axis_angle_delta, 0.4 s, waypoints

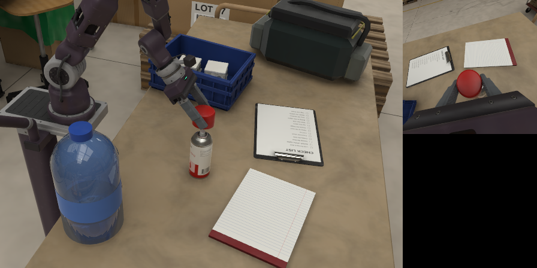R 463 108 196, 63 0 -78, -1 -100 -1, 59. Camera 657 -841 905, -16 77 -62, 96 26 6

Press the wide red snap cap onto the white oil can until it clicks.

position: 0.5 -2.1 -3.5; rotation: -0.87 -0.23 -0.44 0.5; gripper: 5.3
